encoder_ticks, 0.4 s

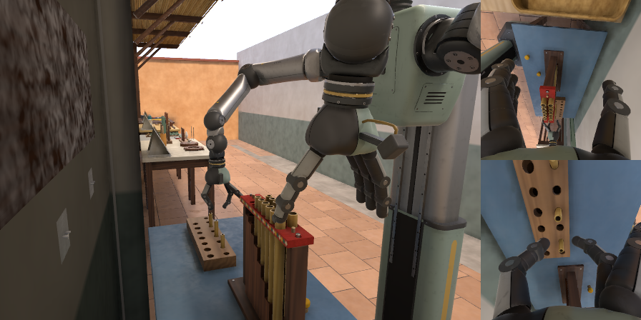R joints 86 56 -122 98 -55 -6 -50, 460 -365 172, -1 0 -100, -100 0 1, 33, tips 0 -26 145, 23 101 130, 0 25 147, -23 102 129. L joints 127 64 -130 109 -72 20 -47, 475 355 415, -1 -17 -99, 100 -1 -1, 126, tips 0 76 145, 23 -74 147, 0 -74 147, -23 -74 147. Torso joints 886. Base. Camera 728 721 567, -30 -93 -20, -95 31 0
3024,2690,657,3161,1423,1975,1477,33,0,-26,145,23,101,130,0,25,147,-23,102,129,3488,2774,567,3293,1223,2272,1510,126,0,76,145,23,-74,147,0,-74,147,-23,-74,147,886,0,0,2048

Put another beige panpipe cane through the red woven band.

2963,2673,649,3081,1490,1981,1425,33,0,-26,145,23,103,129,0,24,147,-23,102,129,3490,2775,568,3294,1221,2274,1510,126,0,76,145,23,-74,147,0,-74,147,-23,-74,147,885,0,0,2048
